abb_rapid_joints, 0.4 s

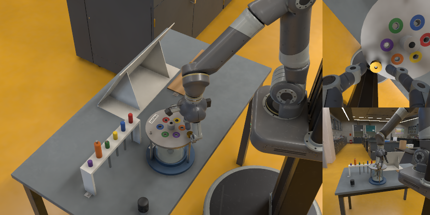R joints 6 3 33 133 -16 51 78, 383 159 206, 0 0 -100, 46 -89 0, 40, tips 0 -33 176, 30 126 156, 0 30 178, -30 126 156. Torso joints 750. Base. Camera 291 1197 1431, 13 -67 -73, -98 -19 0
MoveAbsJ [5.7,3.4,32.6,133.4,-16.0,50.8,77.8], vmax, fine, tool0;
g_MoveTo 39.7;
Set_thumb [0.0,-32.6,175.8];
Set_index [30.3,125.6,156.2];
Set_middle [0.0,30.4,178.2];
Set_ring [-30.3,125.7,156.0];
Set_torso [749.8];
Set_base [0.0,0.0,0.0];

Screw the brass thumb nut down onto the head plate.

MoveAbsJ [13.9,4.1,41.0,133.3,-17.1,50.8,33.0], vmax, fine, tool0;
Set_thumb [0.0,-33.2,175.7];
Set_index [30.3,128.1,153.5];
Set_middle [0.0,30.7,178.1];
Set_ring [-30.3,127.6,154.0];
